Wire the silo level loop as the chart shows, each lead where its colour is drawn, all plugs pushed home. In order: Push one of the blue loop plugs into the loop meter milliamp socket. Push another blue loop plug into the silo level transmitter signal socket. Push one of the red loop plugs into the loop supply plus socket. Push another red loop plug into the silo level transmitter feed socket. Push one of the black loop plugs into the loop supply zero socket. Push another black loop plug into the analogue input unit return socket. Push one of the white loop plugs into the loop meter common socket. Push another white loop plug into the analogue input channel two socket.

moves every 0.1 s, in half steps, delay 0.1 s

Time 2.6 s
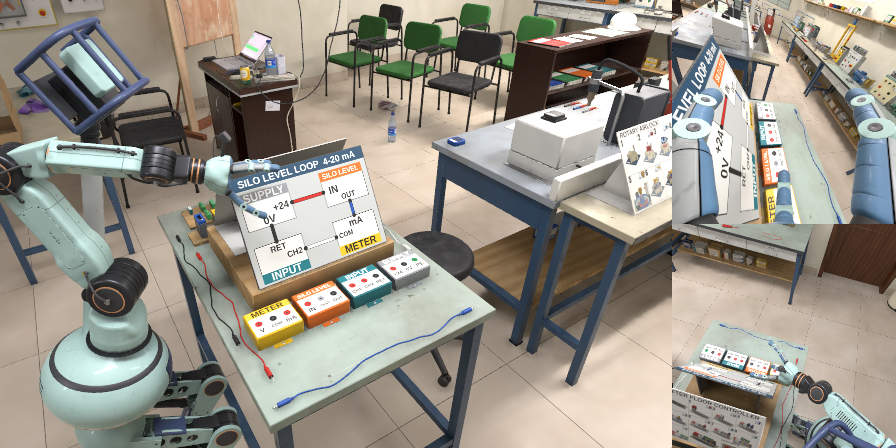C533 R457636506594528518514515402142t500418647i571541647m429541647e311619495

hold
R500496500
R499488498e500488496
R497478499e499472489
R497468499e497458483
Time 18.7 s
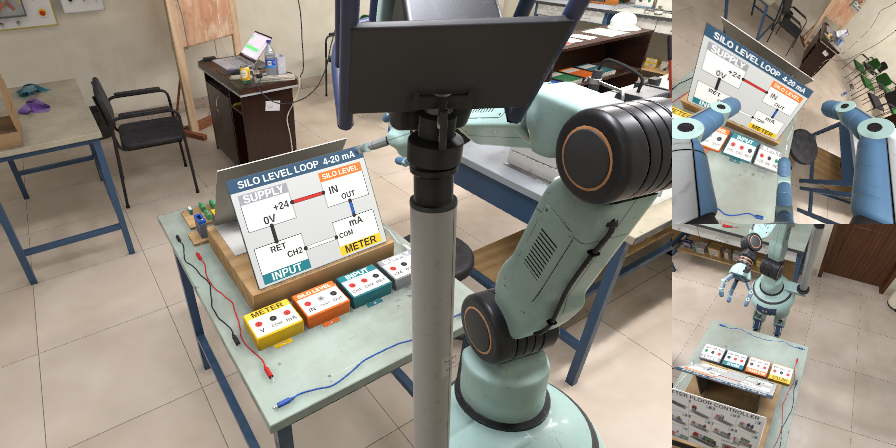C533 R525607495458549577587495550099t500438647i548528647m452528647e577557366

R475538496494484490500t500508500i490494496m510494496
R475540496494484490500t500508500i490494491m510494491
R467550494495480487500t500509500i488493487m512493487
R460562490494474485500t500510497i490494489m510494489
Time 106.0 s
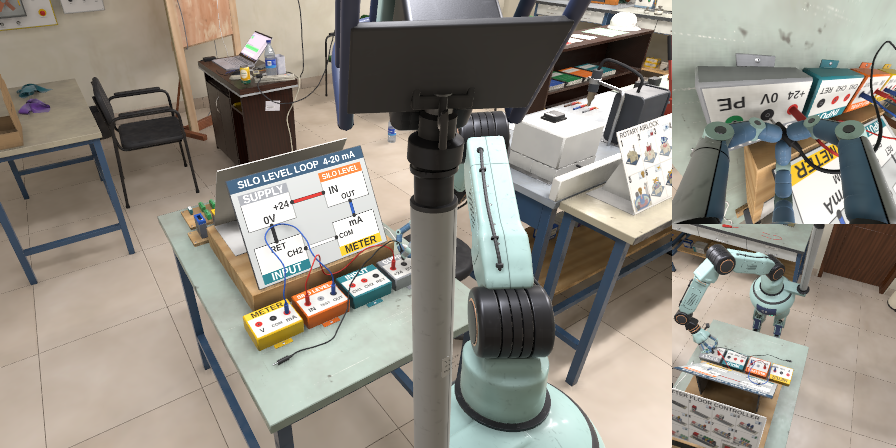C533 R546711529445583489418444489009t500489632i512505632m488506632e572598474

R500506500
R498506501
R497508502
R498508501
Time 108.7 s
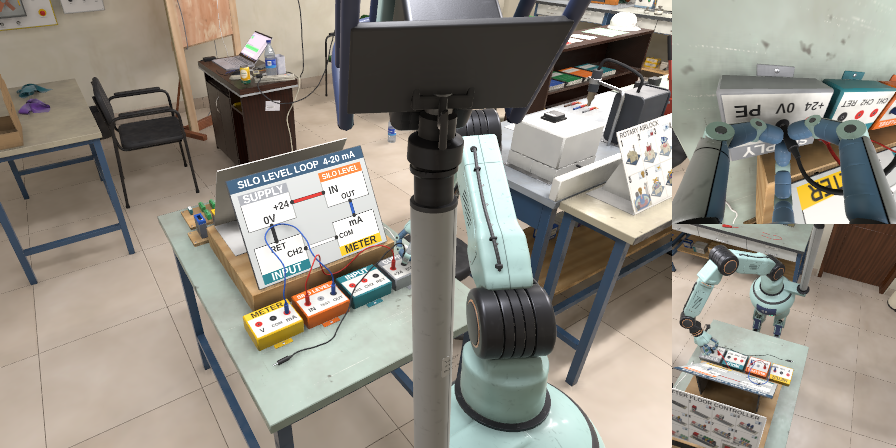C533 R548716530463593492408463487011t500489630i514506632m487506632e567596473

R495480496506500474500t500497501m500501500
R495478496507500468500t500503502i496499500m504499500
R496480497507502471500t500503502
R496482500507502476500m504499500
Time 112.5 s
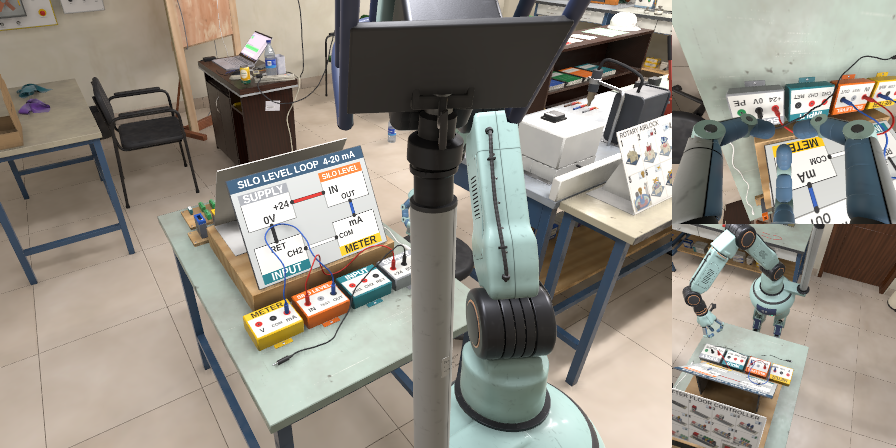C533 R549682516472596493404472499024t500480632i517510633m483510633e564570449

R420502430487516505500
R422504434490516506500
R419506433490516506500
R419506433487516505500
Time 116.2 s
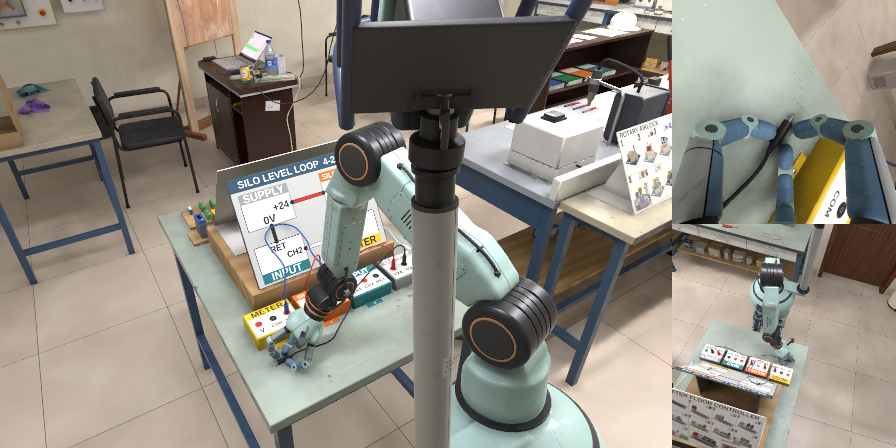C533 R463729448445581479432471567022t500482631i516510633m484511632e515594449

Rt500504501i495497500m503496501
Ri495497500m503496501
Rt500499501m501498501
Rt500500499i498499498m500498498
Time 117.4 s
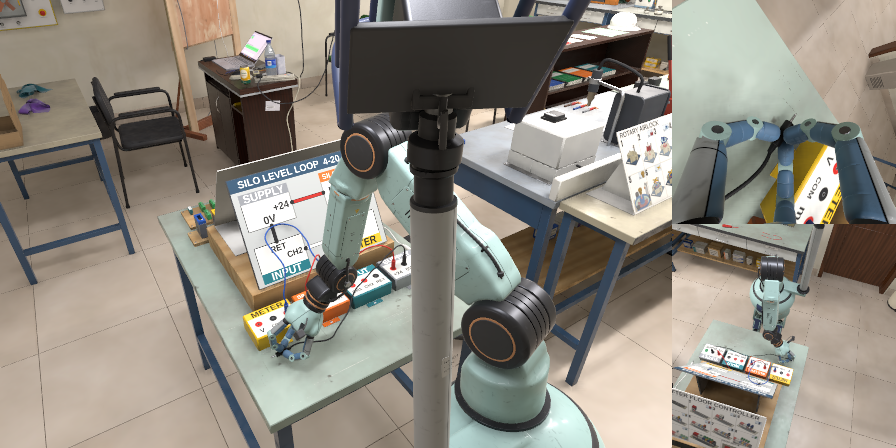C533 R463721449445581480432470567008t500486632i508504630m490508632e519588445

R500490500
hold
hold
hold
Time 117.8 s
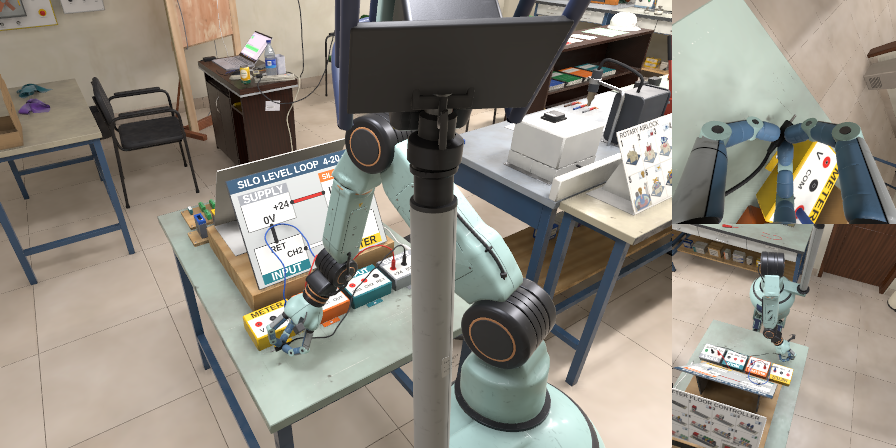C533 R463718449445581480432470567009t500486632i509505632m489508632e520585444

R506490503501498497500
R515476510503496496500
R527454519505492493500
R540434526507488487500
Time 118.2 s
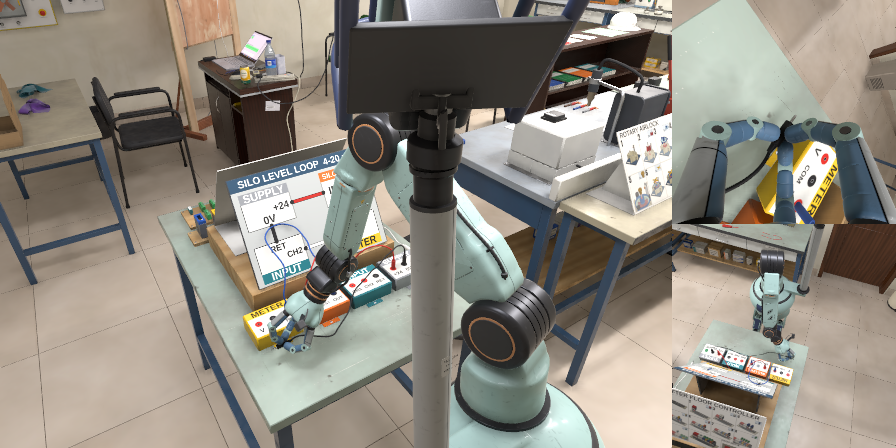C533 R464715450446582480431471566009t500486632i509505632m489508632e522583443

R547422531508486486500t500504497m503494496
R551414533508486486500i499499500m504494496
R553412537509486483500t500505496i499499499
R554412539509484483500
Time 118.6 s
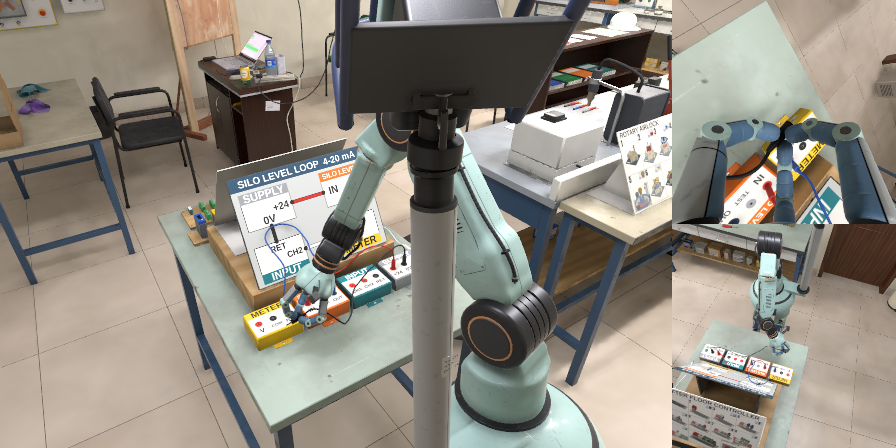C533 R474699456455587480423473557009t500486632i509505632m489507632e535570436

R553412537509484483500
R553412537510484481500i499499500m505494495
R553412537510484481500
R554410539509484483500
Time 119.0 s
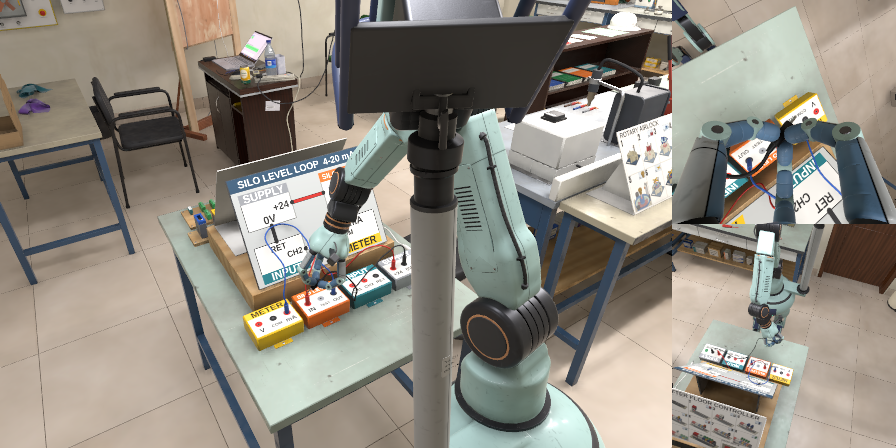C533 R486679464468593482414479546009t500486632i509505631m489507632e547562426

R551412542511482482500
R551416547514480483500
R548422553518478483500
R545430560520474482500
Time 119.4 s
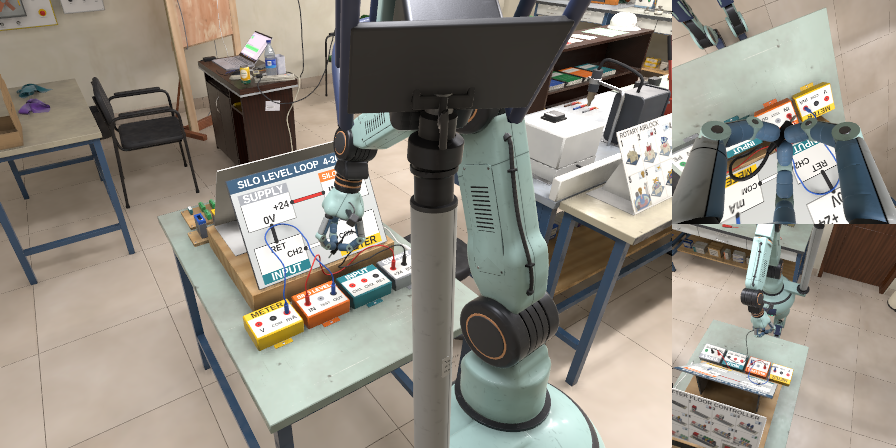C533 R496663472480597487407485535009t500486632i509505632m489507632e554557419

R538438564520472482500
R533450564521472484500
R528460562524472486500
R523468561525472488500
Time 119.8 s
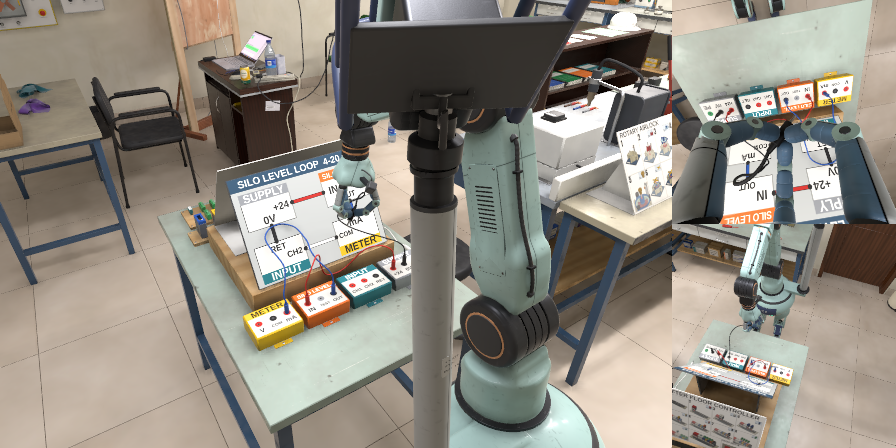C533 R507647487494600500401494512009t500486632i509505632m489507632e556557417

R521474562524472489500
R518480561524472489500
R516484562524472489500
R515486560524472489500
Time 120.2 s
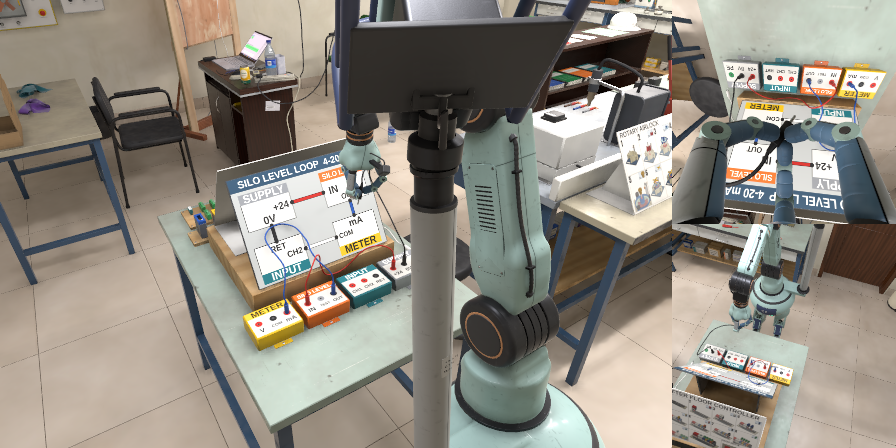C533 R512641501500598518401502490009t500486632i509505632m489507632e556557418

R515488560526470490500
R514492558525472491500
R519506558526478490500
R521524555527486492500
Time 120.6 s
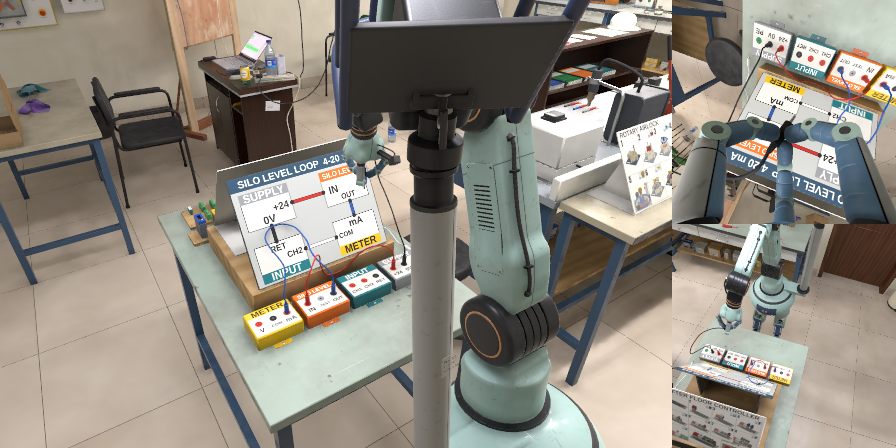C533 R516638515502594535405513470009t500486632i509505632m489507632e556557419

R521550537524502494500i500500501m505493495
R519574517519516496500
R513590499514528501500
R510596485511536503500
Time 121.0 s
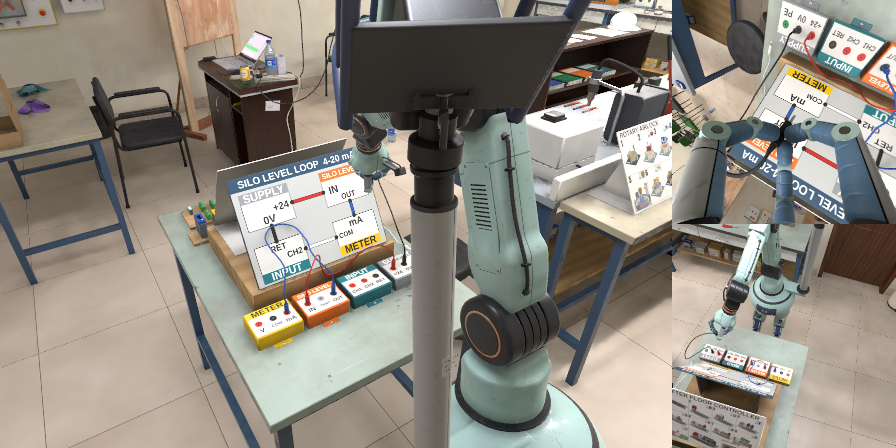C533 R520646523506587549407523471009t500486632i509505632m489507632e554558423

R509594479509536504500
R511596478507536505500t500504497m504494496
R512596480506538506500m503495497
R511594482506538506500m504494496
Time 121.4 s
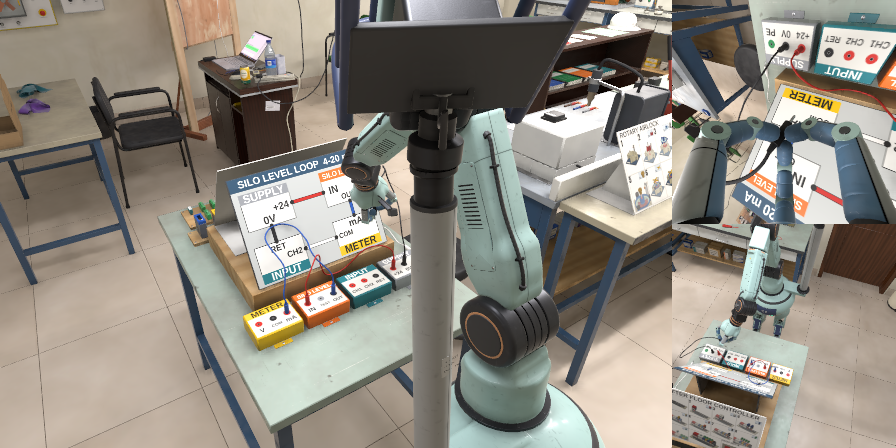C533 R523669520518583552402521500009t500486632i509505632m489507632e548563430

R509594483507536505500t500505496i499500499
R509592483506532503500t500506496i499499499m505493495
R506584490504524503500t500505496
R501574497502516503500t500504497i501500500m503495497
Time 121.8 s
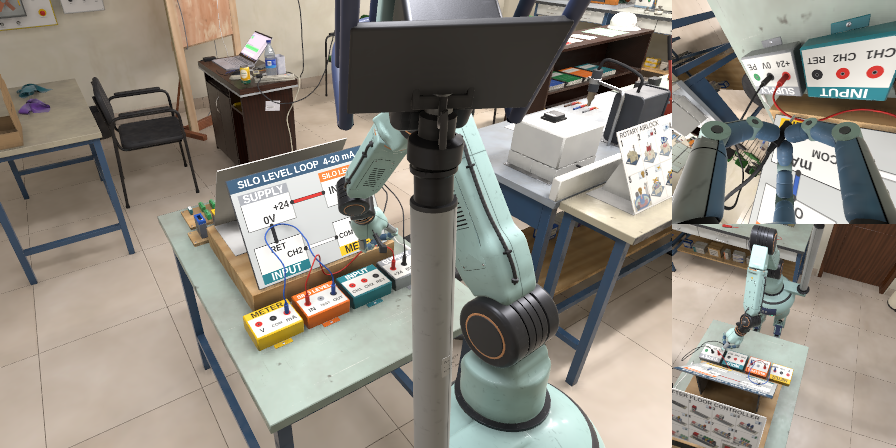C533 R525690516529582549405517527009t500486632i509505632m489507632e539571440

R498566501
R497558504501502502500
R497546504
R499534503500500500500t500503498m502496498
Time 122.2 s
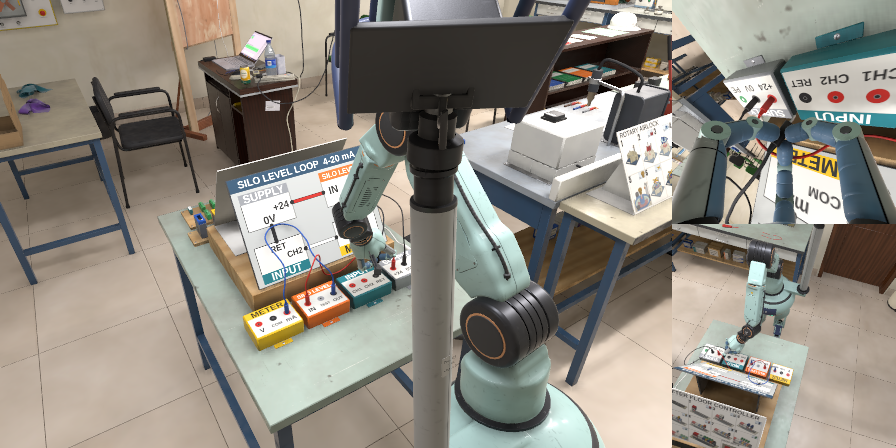C533 R525703516531582548407516534009t500486632i509505632m489507632e533580449

R499518503m503495497
Rt500504498i499500500
Rt500503499i497499498m503497498
Rt500502499
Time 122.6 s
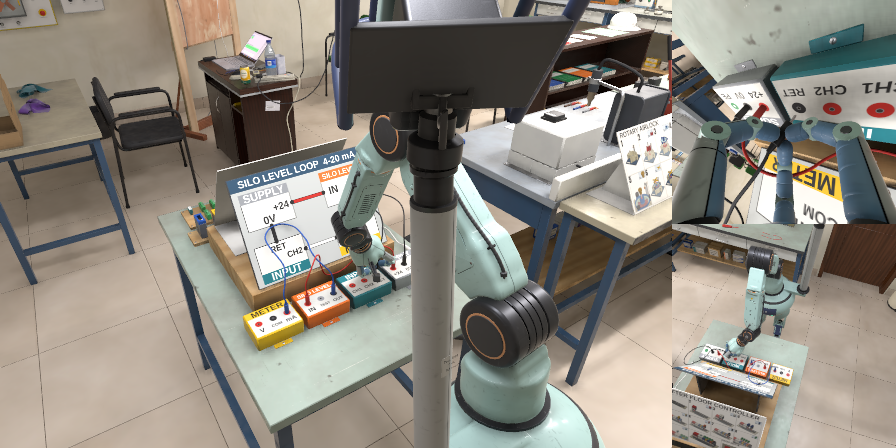C533 R525710517531582548407515534009t500486632i510505632m489507632e531583451

Rt500503499
Rt500503498m504497497
Rt500504498i498499499
Rm504496497
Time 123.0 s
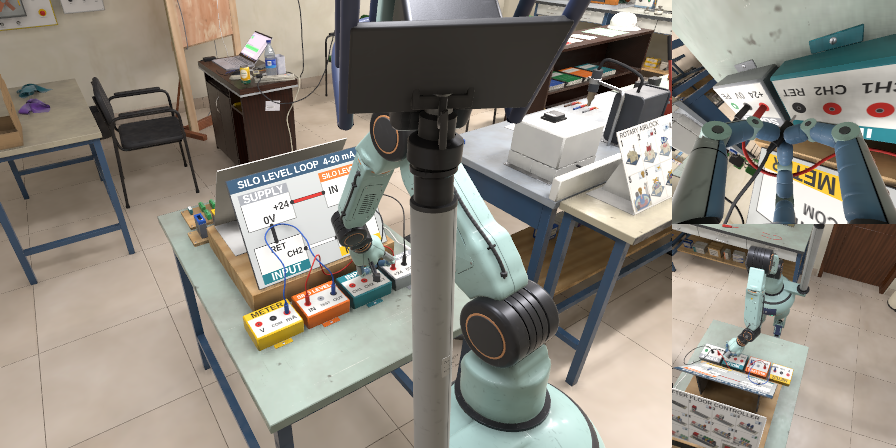C533 R525710517531582548407515534008t500486633i508504631m489508632e531583451

Ri498499499
hold
R499502498i498499499
R498508497499500498500m505495497
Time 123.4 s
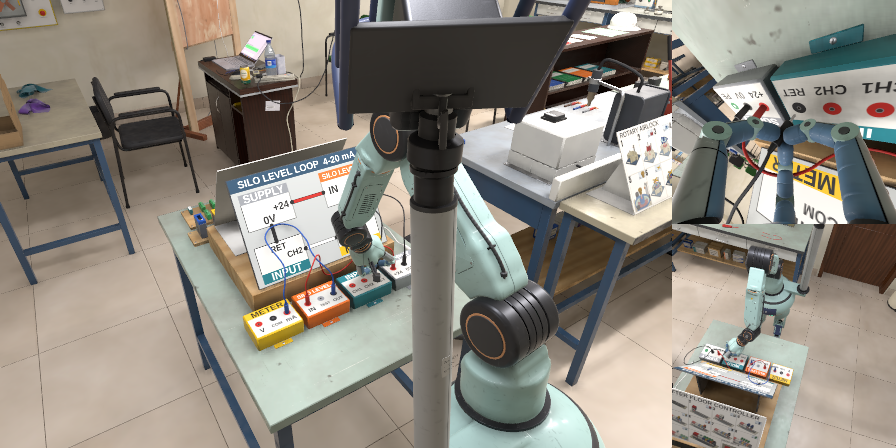C533 R525710517531582548407515534007t500486633i507504630m490508632e531583451

R500514496496500497500i498499499
R499512498
R501506502
R500506504
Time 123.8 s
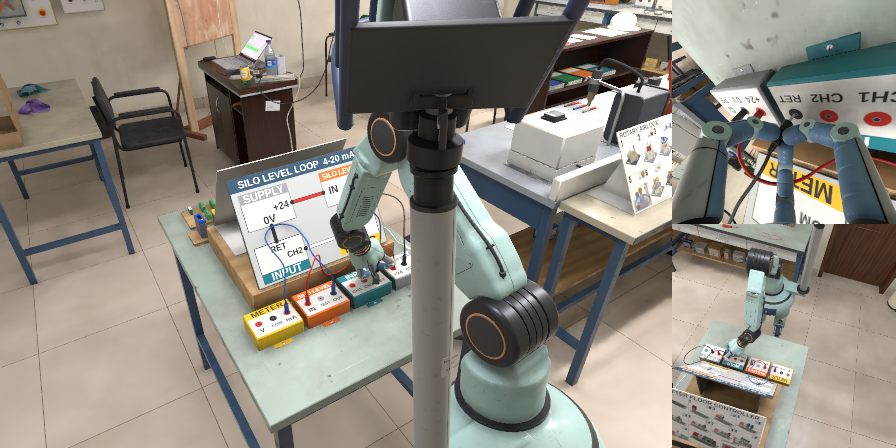C533 R525712516532582547407517534007t500486633i507504630m490508633e530584452

R500508504
R499506503
R499508498498500501500t500506497i498499500m505495496
R498508497497500504500t500506496i497499499m506494495
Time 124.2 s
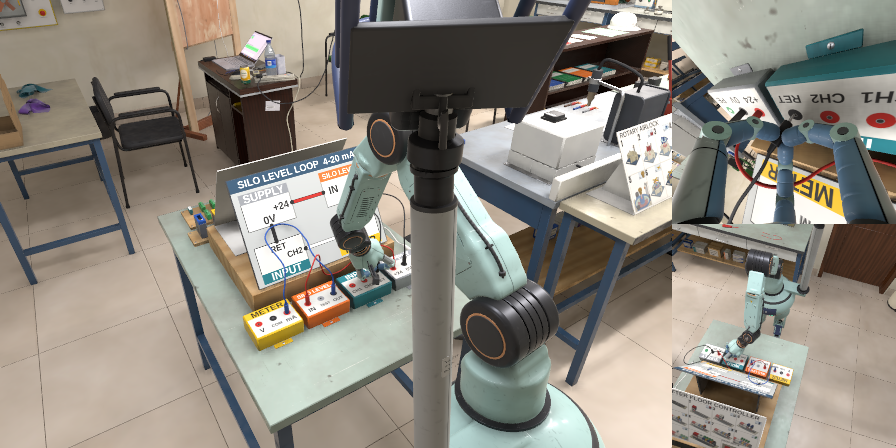C533 R525713517532582547407517534006t500486633i505503629m490508633e530585453

R497508495494500506500t500507496i497498499m507494494
R496508493492500507500
R494510494491500508500
R497510495488500511500
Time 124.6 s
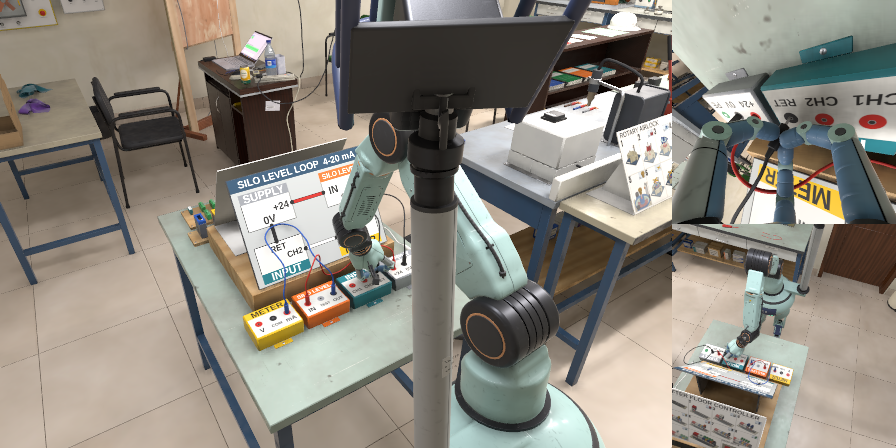C533 R524714516529586543407514533004t500486633i503502627m490508633e531585453

R499510498489500513500
R500510500493500508500
R498510501
Ri500500501m505493496
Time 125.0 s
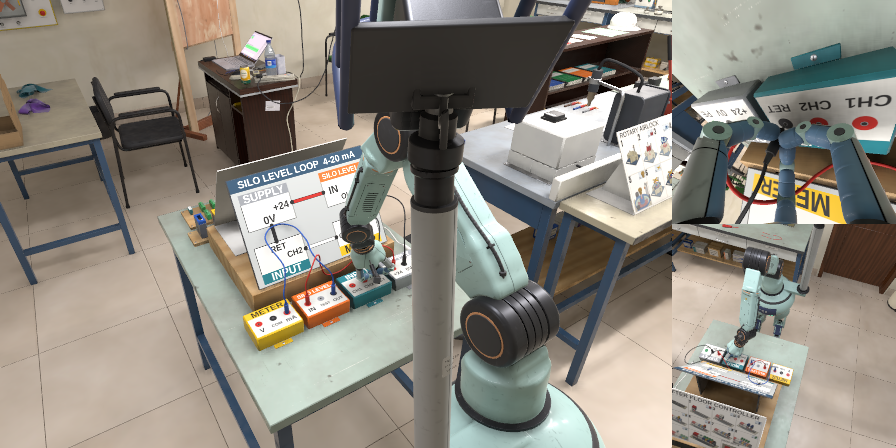C533 R523716515523590538406510533003t500486633i503501627m492509632e533585454

R500502500i499500501m505492496
Rt500506496
Rt500506497i498500500m505494496
Rt500505500i500501504m502496501
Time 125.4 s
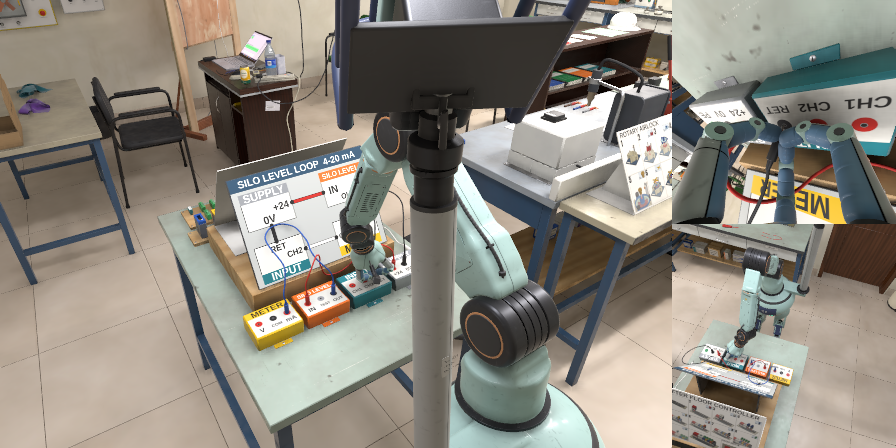C533 R523716515523590538406510533001t500488632i503501628m493507632e533585454

hold
Rt500506499m503495500
Rt500503498i501501501m501496498
Rt500504497i497499498m504496496
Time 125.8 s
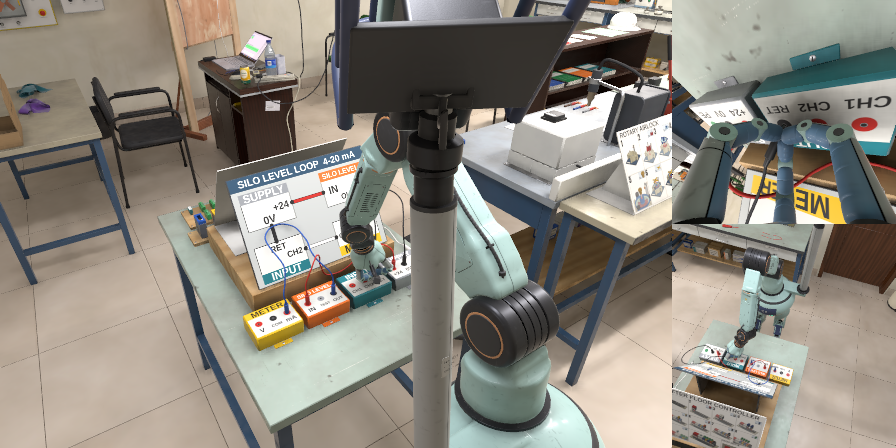C533 R523716515523590538406510533000t500491634i505503632m492506634e533585454

Rt500504497i497498498
R500496500
R500490500
R500486500
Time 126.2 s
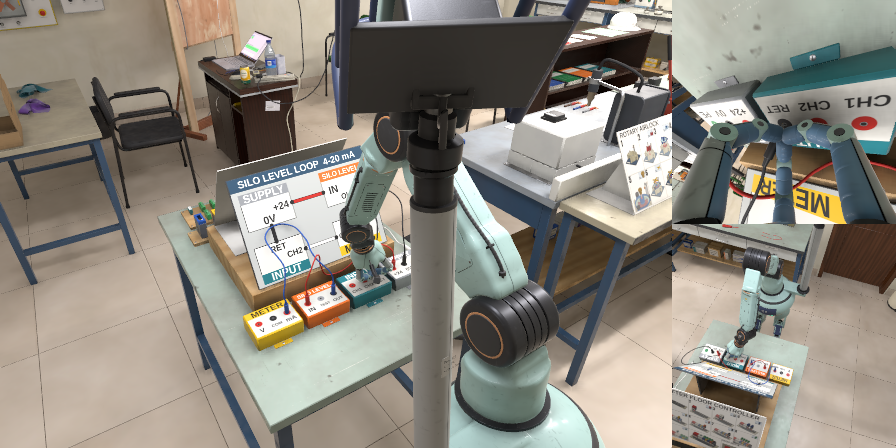C533 R523716515523590538406510533000t500491634i505503632m492505633e533585454

R500482500
R500484500
R500488500
hold
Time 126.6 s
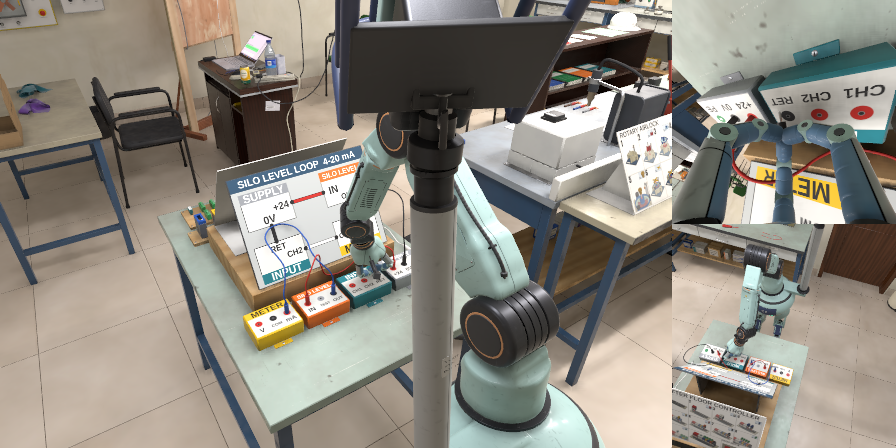C533 R523712515523590538406510532000t500491634i505503632m492504633e534582452

R500498500
hold
Ri498498498m503498497
hold
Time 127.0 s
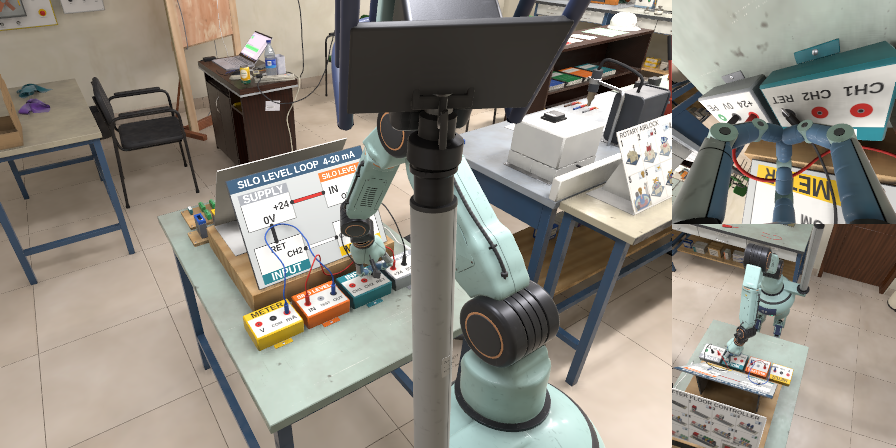C533 R523711515523590538406510533000t500491634i505503632m492504633e534582452

hold
Rm503498498
hold
hold
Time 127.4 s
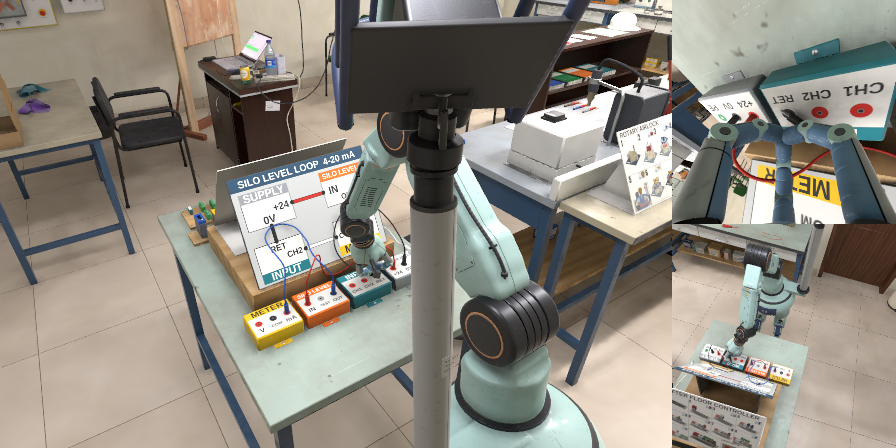C533 R523711515523590538406510533000t500491634i505503632m492504633e534582452

hold
hold
hold
hold
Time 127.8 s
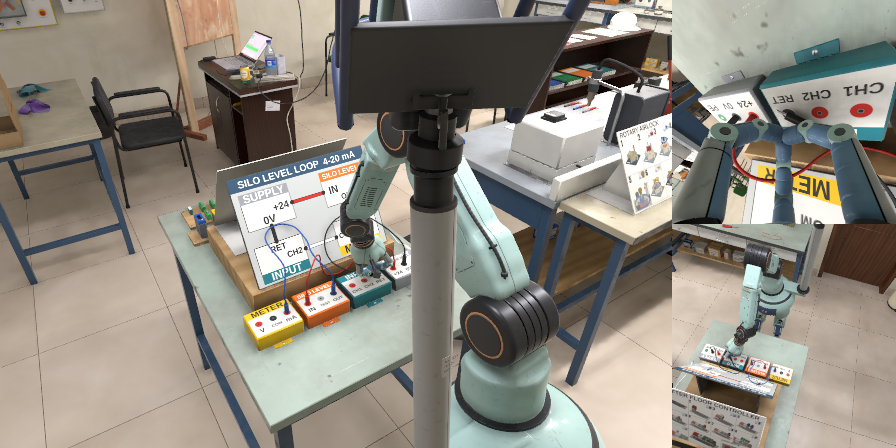C533 R523711515523590538406510533000t500491634i505503632m492504633e534582452

hold
hold
R500500500497502502500m502498498
R498500501494506506500t500500498i502500499m500500498
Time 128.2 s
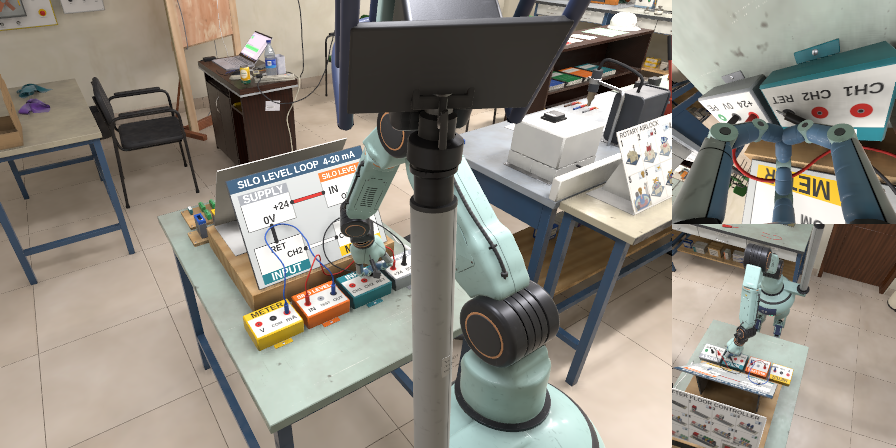C533 R523711515523590537406510533000t500491634i505503632m492504633e534582452

R499498503490512510500t500494499i508503501m494503500
R499498503485518513500t500489499i513506501m490506500
R497500504481520515500
R496500505479522519500
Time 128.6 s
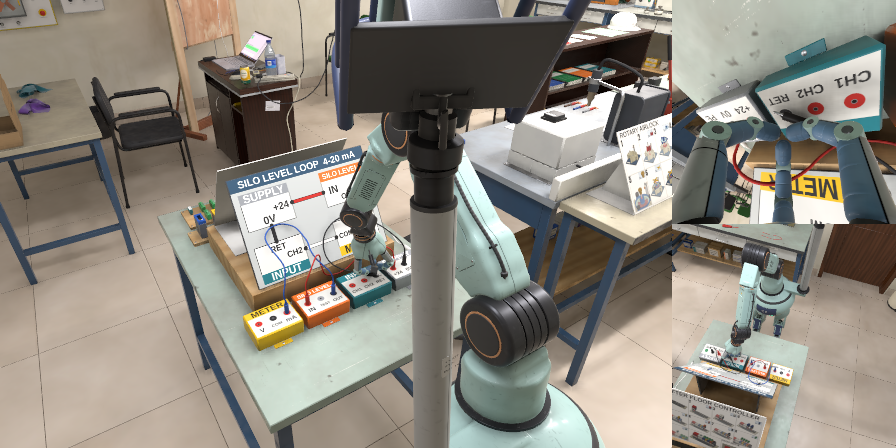C533 R523711516519594527409506542015t500484633i513506632m486507632e536582453

R496498505478524522500i503502500
R497500504479522519500
R497500504480520518500
R496500505482520517500
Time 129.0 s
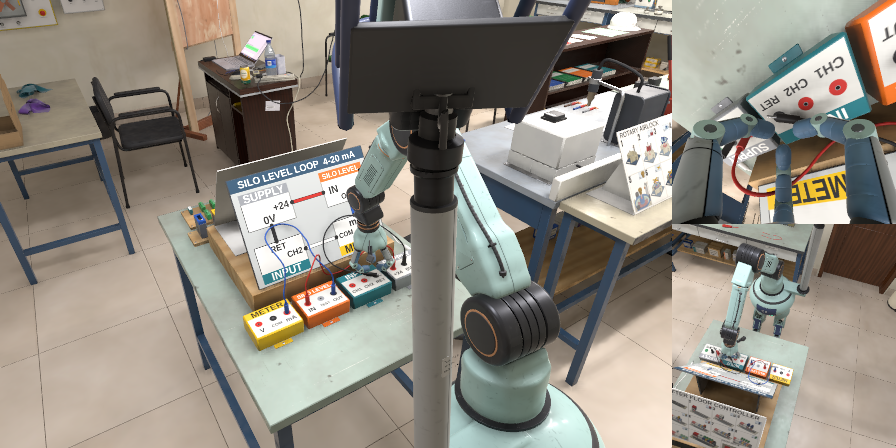C533 R522711516508599509417502556024t500480633i518509633m482510633e540584457

R497500504486514512500i499501500m501500500
R498500501492508507500
R500500500496504505500i499500500
hold
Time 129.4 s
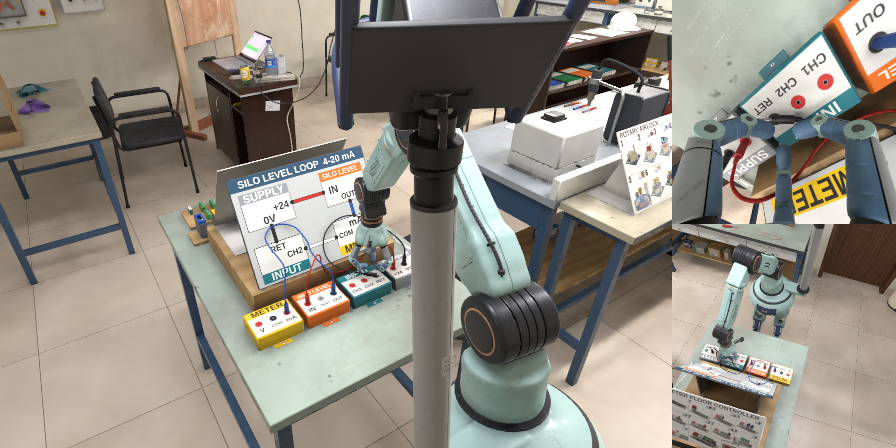C533 R521711517500600500423500563024t500480633i517510633m483510633e543586460

R500500500
hold
hold
R500512496
R501524493502498499500
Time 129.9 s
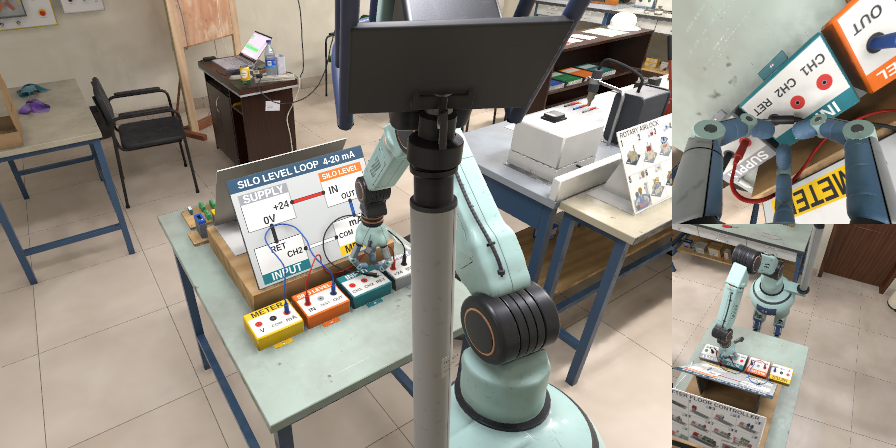C533 R521711517500600500423500563023t500480633i517510632m483510632e543586460

R501534493
R499536494500498500500
R500530496
R500518500
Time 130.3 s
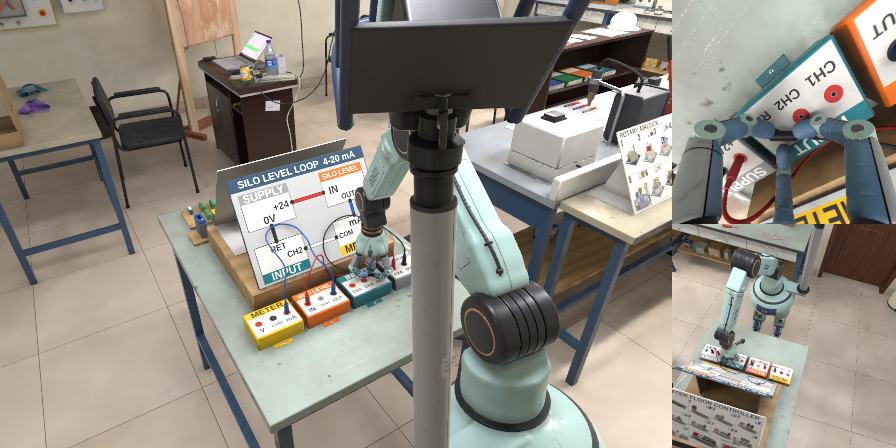C533 R521719515500600500422500562023t500480633i517510632m483510632e542589462

hold
hold
Rt500505500i496498500m504498500
hold
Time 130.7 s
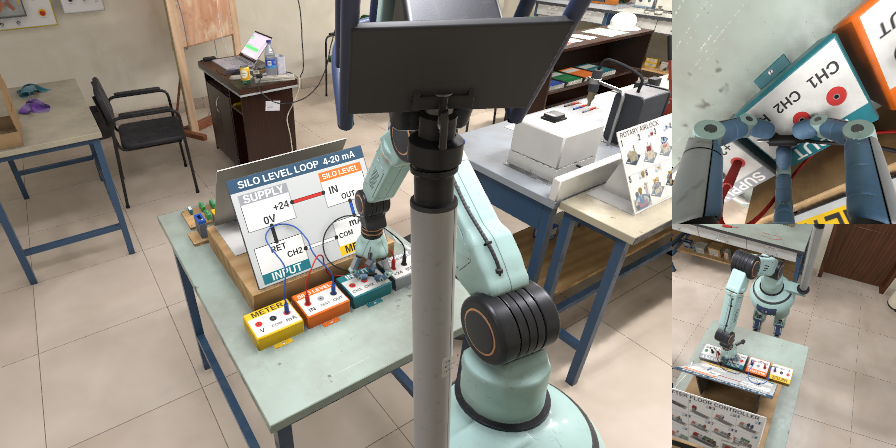C533 R521720515500600500422500562023t500480632i517509632m483509632e541590463

hold
R502504499i500501500m499500500
Rt500501499i497499499m503499499
Rt500503498i494497497m506497497
Rt500504497i492496496m508495496
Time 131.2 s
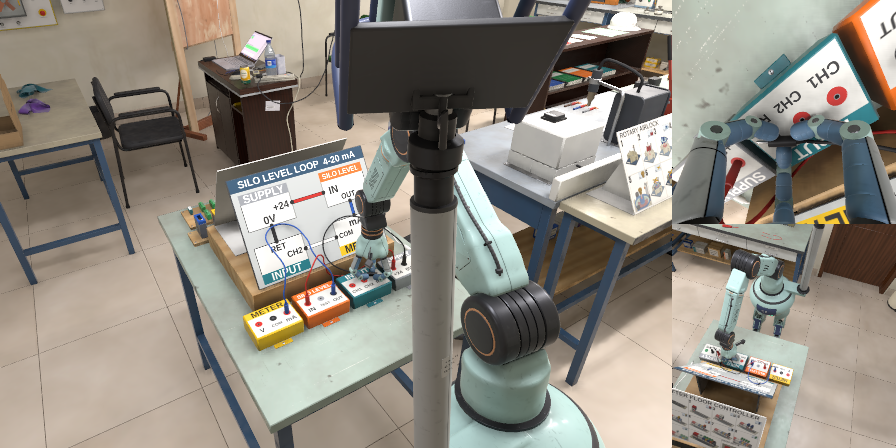C533 R521720515500600500422500562017t500485632i514508632m485509632e541590463

R501496497i493496496
R503488494
R507488484t500503499m508496496
R511492475i495499498
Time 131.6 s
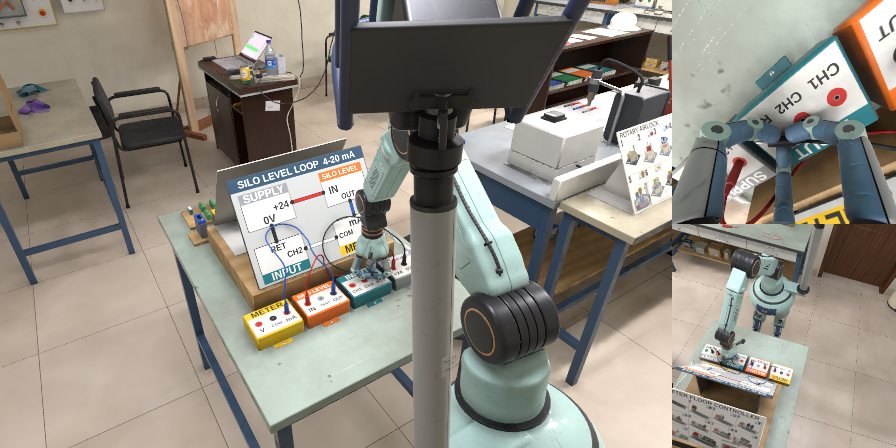C533 R522719514500600500422500562011t500487630i511504630m486508632e542589462

R510502476
R506508483t500503499
R504508491t500501500i497501499m505497497
Rt500496501i502504501m500499499
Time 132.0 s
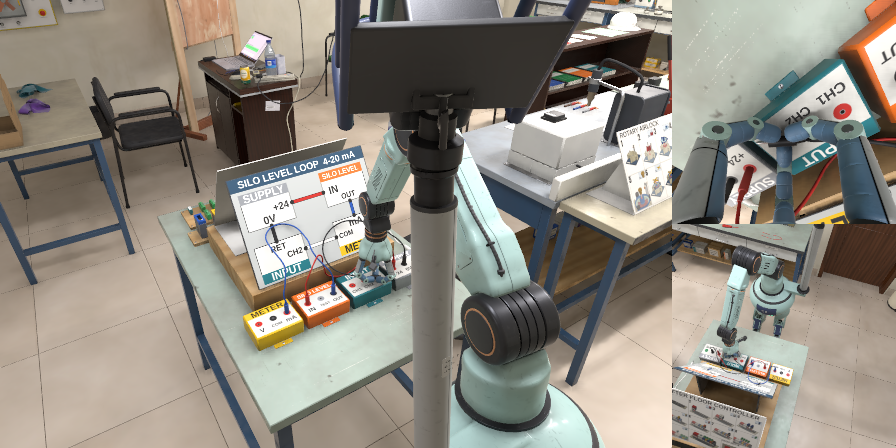C533 R524719510500600500422500562011t500487631i511503630m487508632e542586461

Rt500493501i506506502m497501500
Rt500493501i506507502m497501500
Rt500495501i506506502m497501500
Rt500498501i503503501
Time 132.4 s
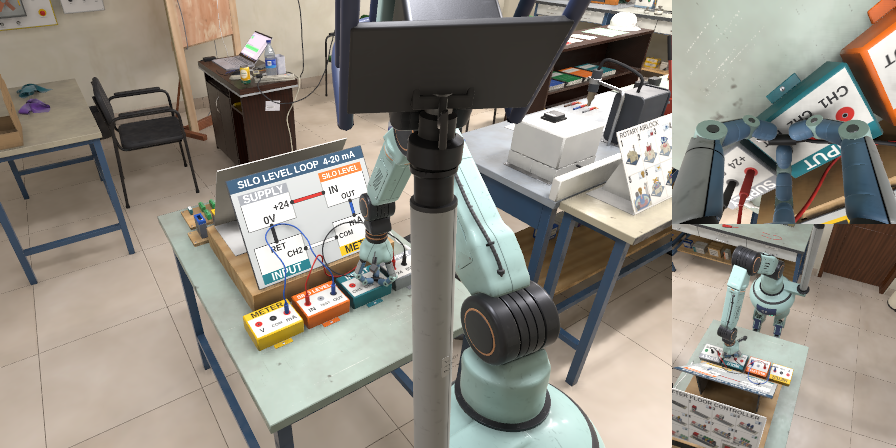C533 R524719509500600500422500562017t500483632i514507632m485509632e542587461

Ri501500500m499500500
Rt500501500
Ri499499500
hold
hold
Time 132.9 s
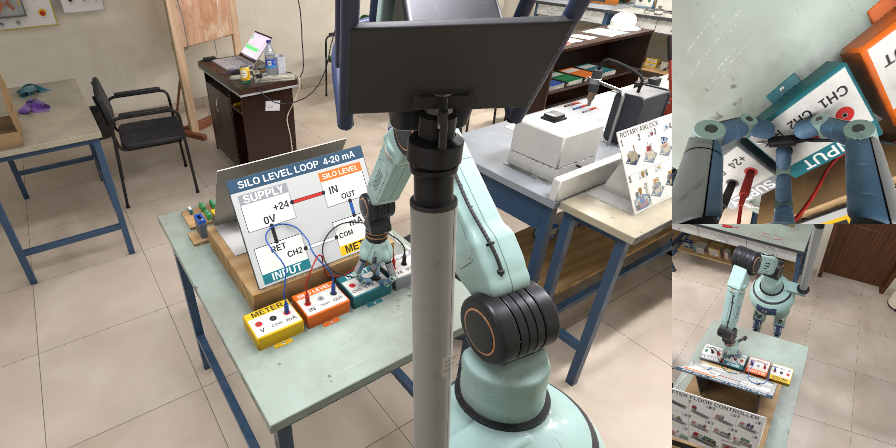C533 R524719510500600500422500562023t500481633i517510633m483509633e542587461

R500498500
R500488500
R498476501499498498500
R495472503498494492500
R490474503494488485500
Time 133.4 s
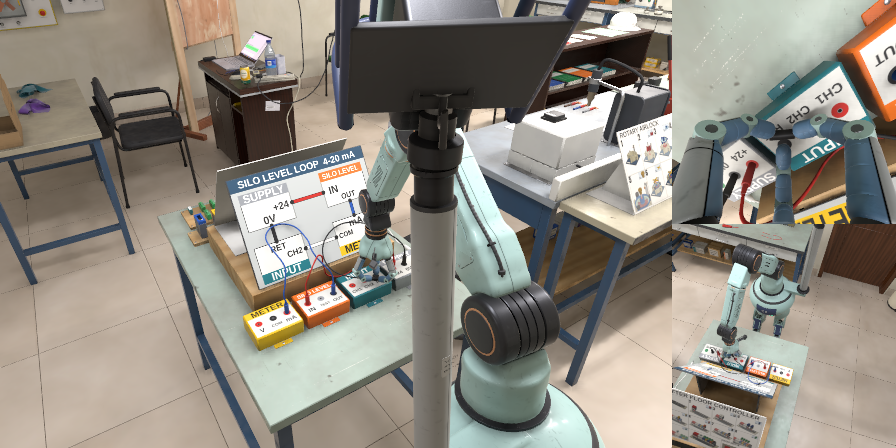C533 R524716510501600500421500562023t500481633i517510633m483509633e543585459

R487478505491482480500
R486484508489478476500
R484488509487478473500
R484490509489478472500
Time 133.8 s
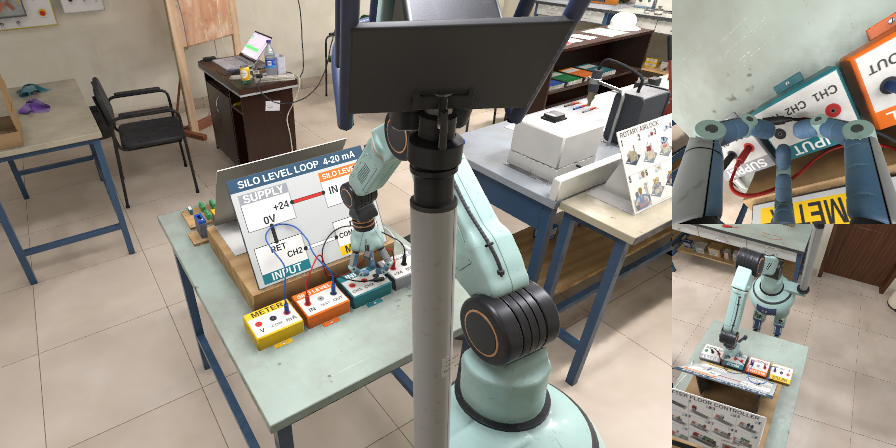C533 R521711511517598494415518549023t500481633i517510633m483509633e538587459

R484490509489478472500
R483490510490476474500
R482492508490476474500
R483492507489478472500
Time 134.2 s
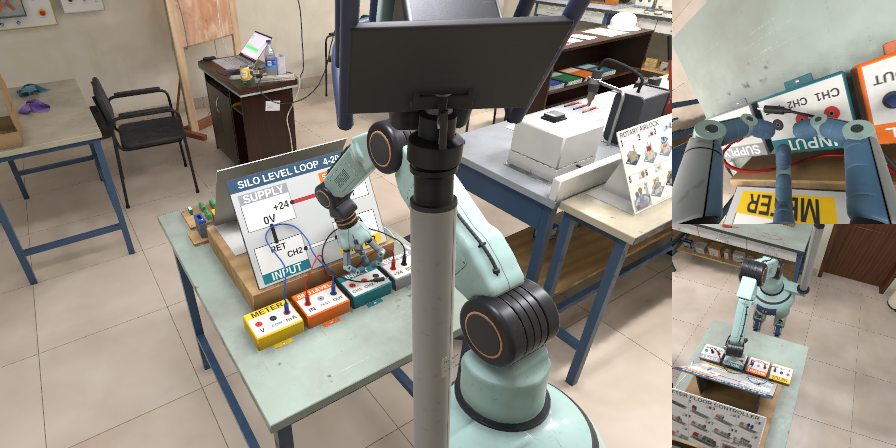C533 R518709513538592491413539531023t500481633i517510633m483509633e530594461

R485492506488480475500
R487492505490482478500
R491494505493486483500
R495498503497490490500
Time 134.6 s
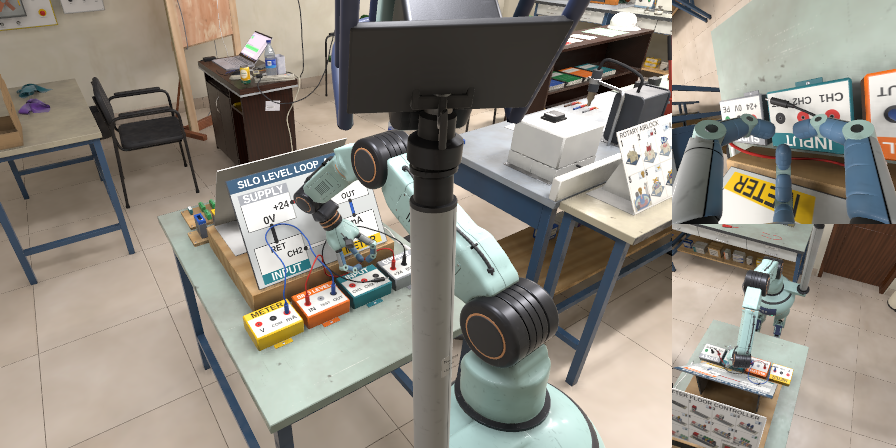C533 R515706514555583491419556515023t500481633i517510633m483509633e523603462

hold
R500500500
hold
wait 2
R503502498499496498500
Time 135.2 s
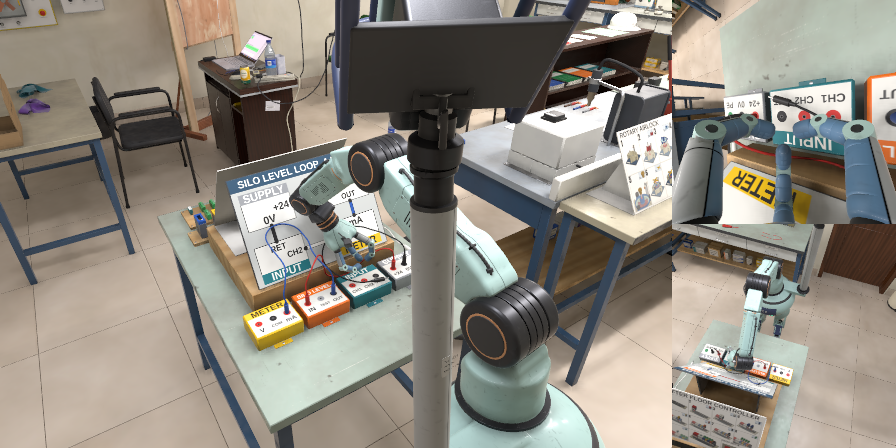C533 R515706514558581492420559512023t500481633i517510633m483509633e521605462

R510506494499490498500
R519510489500482500500
R529514486500474500500
R535518485500468500500
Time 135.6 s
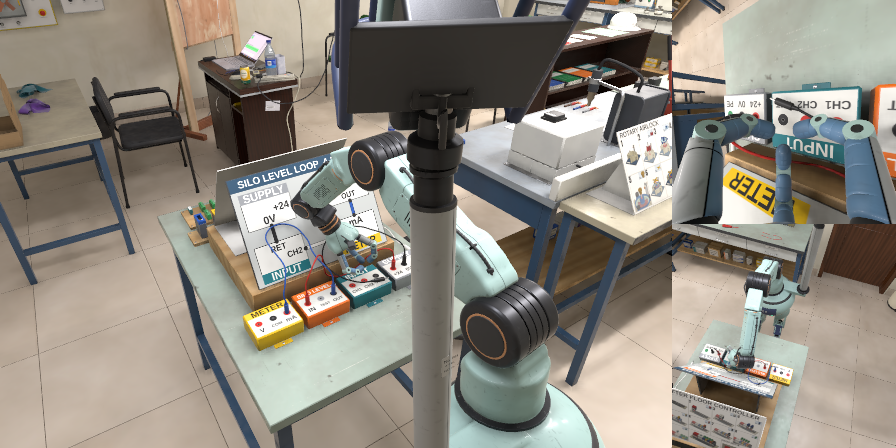C533 R517708513559581496420559506023t500481633i517510633m483509633e522603461

R535520485500466500500
R531522485498470501500
R523524487498478501500
R512528493500488500500
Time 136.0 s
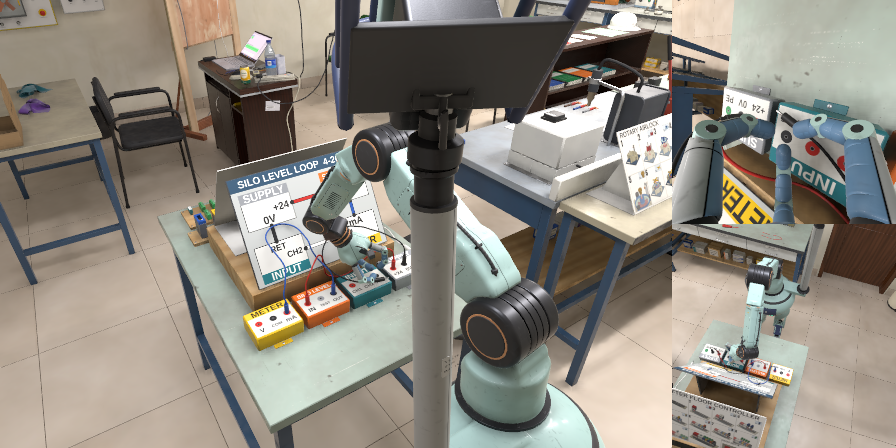C533 R525712510558581510421559486023t500481633i517510633m483509633e524596458

R503528498
R502522499
R500516500500500500500
hold
